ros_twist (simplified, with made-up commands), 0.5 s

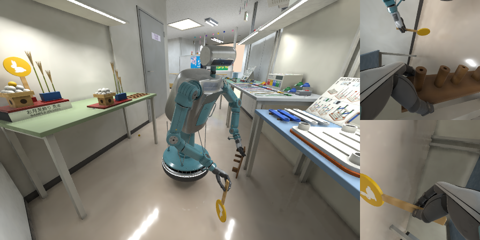R 460 -209 312, 59 -60 -54, 65 75 -12, 2, tips 15 37 124, 21 54 126, 4 54 126. L 449 303 288, 59 12 -80, -27 96 -5, 71, tips 14 -5 124, 20 -94 125, 4 -87 126. Base. Camera 614 -874 1036, -57 73 -37, 79 61 -1

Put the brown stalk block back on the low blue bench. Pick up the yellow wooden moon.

right_twist: {linear: {x: 0.000, y: 0.000, z: 0.002}, angular: {x: 0.02, y: 0.00, z: -0.01}}
right_gripper: {position: 0.000}
right_thumb: {thumb_x: 0.000, thumb_y: 0.000, thumb_z: 0.000}
right_index: {index_x: 0.000, index_y: 0.000, index_z: 0.000}
right_middle: {middle_x: 0.000, middle_y: 0.000, middle_z: 0.000}
left_twist: {linear: {x: 0.056, y: 0.012, z: -0.007}, angular: {x: -0.05, y: 0.19, z: 0.00}}
left_gripper: {position: 0.055}
left_thumb: {thumb_x: 0.001, thumb_y: 0.002, thumb_z: 0.001}
left_index: {index_x: 0.000, index_y: 0.000, index_z: 0.000}
left_middle: {middle_x: 0.000, middle_y: 0.000, middle_z: 0.000}
cmd_vel: {linear: {x: 0.000, y: 0.000}, angular: {z: 0.000}}
